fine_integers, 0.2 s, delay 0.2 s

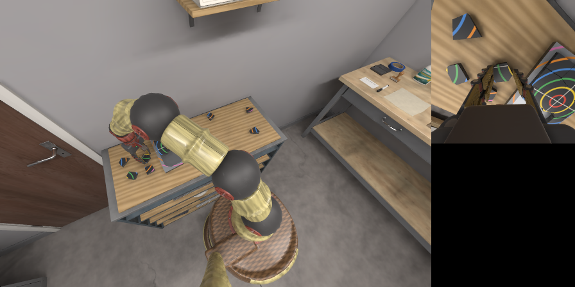R 585 355 42, 0 0 -100, 62 -79 0, 49. Base. Camera 40 167 869, 46 -23 -86, -44 -90 1
58482,35484,4243,-29660,-10279,9,4920,0,0,0

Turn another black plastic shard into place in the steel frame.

57488,31268,7944,-28655,-12857,12,4335,2,-6,-3
